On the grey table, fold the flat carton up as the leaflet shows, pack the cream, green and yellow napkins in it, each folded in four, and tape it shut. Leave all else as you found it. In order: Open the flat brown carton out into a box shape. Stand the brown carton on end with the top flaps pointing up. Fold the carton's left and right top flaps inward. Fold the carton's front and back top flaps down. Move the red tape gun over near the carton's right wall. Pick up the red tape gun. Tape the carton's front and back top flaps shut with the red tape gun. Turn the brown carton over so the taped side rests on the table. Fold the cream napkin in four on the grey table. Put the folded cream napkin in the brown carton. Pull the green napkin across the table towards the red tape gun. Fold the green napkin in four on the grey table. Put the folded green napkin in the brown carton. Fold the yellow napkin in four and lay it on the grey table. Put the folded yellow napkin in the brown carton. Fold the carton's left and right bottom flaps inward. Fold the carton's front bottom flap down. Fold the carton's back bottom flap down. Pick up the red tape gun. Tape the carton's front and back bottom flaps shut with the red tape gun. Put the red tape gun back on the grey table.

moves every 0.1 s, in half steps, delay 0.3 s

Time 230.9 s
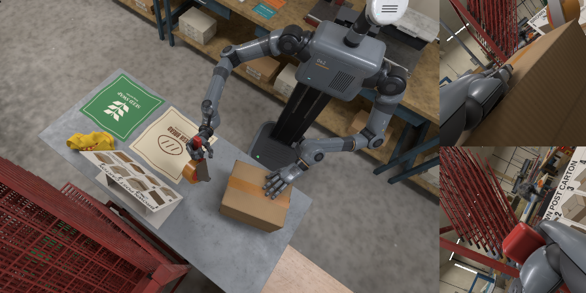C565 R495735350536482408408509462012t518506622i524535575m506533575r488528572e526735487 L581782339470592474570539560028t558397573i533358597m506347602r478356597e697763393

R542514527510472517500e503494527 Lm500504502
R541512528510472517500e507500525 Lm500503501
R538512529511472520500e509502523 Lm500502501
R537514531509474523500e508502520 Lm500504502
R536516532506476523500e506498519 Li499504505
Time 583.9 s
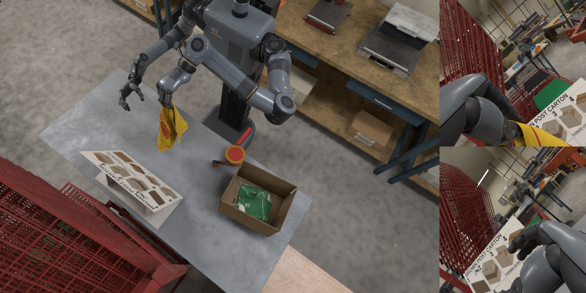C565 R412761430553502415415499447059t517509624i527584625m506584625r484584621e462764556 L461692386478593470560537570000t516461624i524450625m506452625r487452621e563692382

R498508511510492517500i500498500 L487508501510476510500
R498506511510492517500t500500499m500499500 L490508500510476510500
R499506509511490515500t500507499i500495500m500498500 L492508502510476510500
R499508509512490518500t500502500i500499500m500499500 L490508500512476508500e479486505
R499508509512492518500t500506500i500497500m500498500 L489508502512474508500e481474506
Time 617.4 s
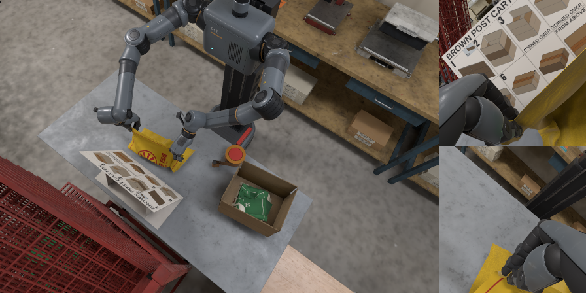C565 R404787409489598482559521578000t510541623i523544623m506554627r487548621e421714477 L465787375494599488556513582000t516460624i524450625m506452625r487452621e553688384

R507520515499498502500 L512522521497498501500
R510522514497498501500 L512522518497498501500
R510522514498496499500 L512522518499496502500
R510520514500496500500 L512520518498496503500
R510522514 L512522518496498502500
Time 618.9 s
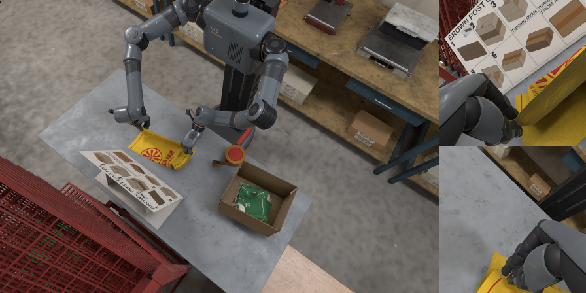C565 R411806419489597477553525581000t510541623i523544623m506554627r487548621e416721489 L475806390490597479549523584000t516460624i524450625m506452625r487452621e551708384

R505526503 L504526508e509538504
R505522503 L503522502e508526503
R502516504 L502516501499500502500
R501512503 L502514504
R499508502 L502508501
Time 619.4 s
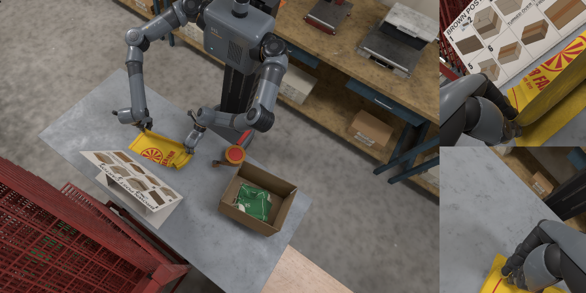C565 R413813421489597476553526581000t510541623i523544623m506554627r487548621e417724490 L476813392489597477548525584000t516460624i524450625m506452625r487452621e551715385

hold
hold
hold
R502498501t510524490i499493496m500489494r500502500 L501500503t504475489i499513494m500505496r500498501
R502498504t508508497i501506501m500501497r499511501 L502500504t502494496i500496500m500490500r499485502
R503500507t507486501i502523503m500514499r498521501 L503500507t501519500i502476501m500477501r498475501
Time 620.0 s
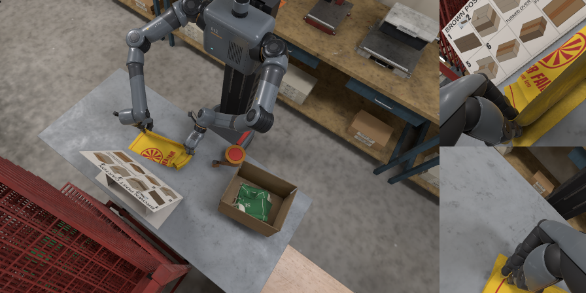C565 R413815422489597476553526581000t510541623i523544623m506554627r487548621e417725490 L476815392489597477548526584000t516460624i524450625m506452625r487452621e551718386

R503500507t507476501i503528502m500518499r498522501 L503498507t501530501i503471501m500468501r497466500
R503498507t506473501i503527501m500514499r499513499 L504498508t501532500i502475499m500474499r498478499
R504498508t502485500i501513499m500510499r499508499 L504498508t500517500i501485499m500485499r499489498
R504498508t500496500r500505499 L504500508t500506499r500497499
R504500508i500499500m500502500 L504500508
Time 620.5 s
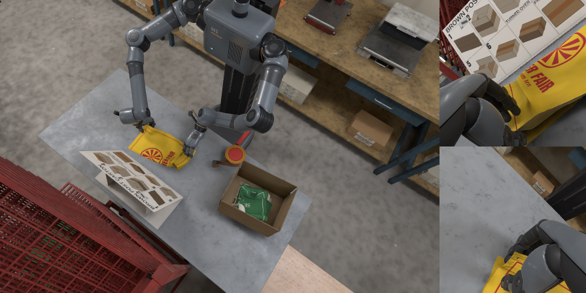C565 R413815423489597476553526581025t516527624i525567625m506569626r485569622e417725491 L477815394489597477548526584036t517479625i526427626m506426626r485423623e551718386

R504500508i500499500 L503498509
R504498508 L503498507
R503498507 L501500506
R503498507 L503500507
R506496512 L505494513t500499500
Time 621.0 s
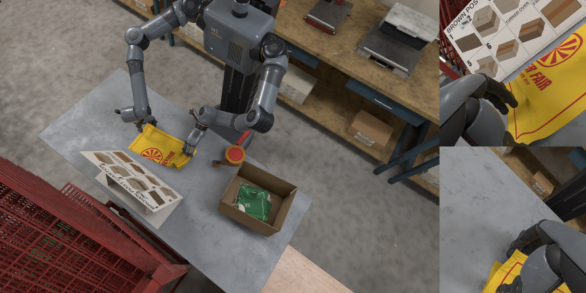C565 R414814425489597476553526581040t517518624i526575625m506575625r485575621e416725493 L478815396489597477548526584057t517490623i527417625m506417625r484417621e552719386

R510488521 L511488520e498494499
R512474525 L513472524e501484496
R510460524 L511458522e505478493
R507450517e485468521 L507450517e508474491
R506448509e487468515 L505450511e508470491
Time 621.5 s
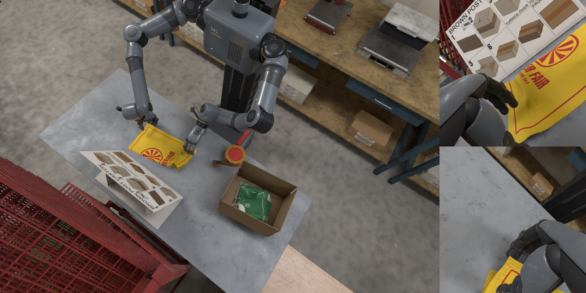C565 R416812429489597476553526581040t517518624i526575624m506575625r485575621e413723498 L480812400489597477548526584056t517489623i527417625m506417625r484417621e552717385

R504454505504506498500 L502456504502506497500
R501464503505512496500 L499464502503510495500
R497478501 L497478501
hold
R500500500 L500500500
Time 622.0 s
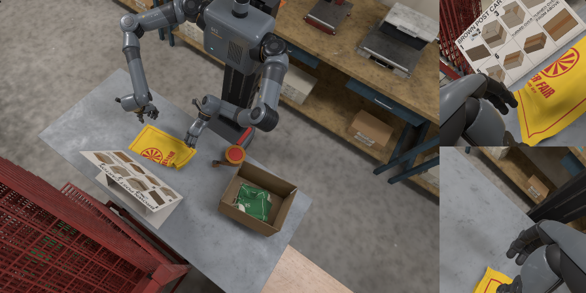C565 R418799432489597478557524579040t517518624i526575624m506575625r485575621e410716502 L481800403489597478552524582056t517489623i527417625m506417625r484417621e555709383

hold
R500500500500502500500
R495494504501508498500 L495496497504506498500
R490488508503516495500 L489492495506512495500
R484484509506526495500 L483486493507516493500
R482480509507532493500 L478484492510520492500
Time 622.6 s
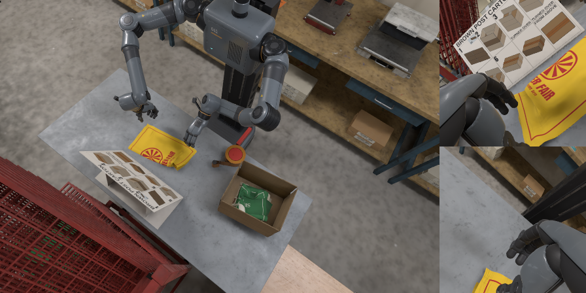C565 R417798432489597479559523578040t517518624i526575624m506575625r485575621e410715503 L481799403490597479553523582056t517489623i527417625m506417625r484417621e556708383

R480476511507534490500 L476484493510522492500
R480478511507534490500e497498508 L477484491510522492500e501462498
R482478509507534493500e496488509 L475486490511522491500
R482478509507534493500 L474488492511522491500
R482476509507534493500 L476490493510522492500
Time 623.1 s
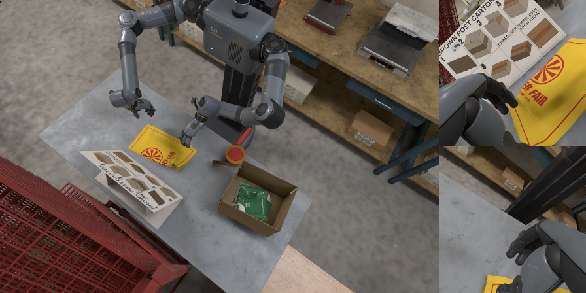C565 R413793435491599487578515560040t517518624i526575624m506575625r485575621e409714506 L475795401494599488568513573056t517489623i527417625m506417625r484417621e557699382

R482478509508534491500 L476490493510520492500
R484480509508534491500 L475492495511520491500
R485480507506534492500 L475494495508522491500
R485480507505534493500 L476496496507522493500
R487482505503536495500 L476498496505522496500
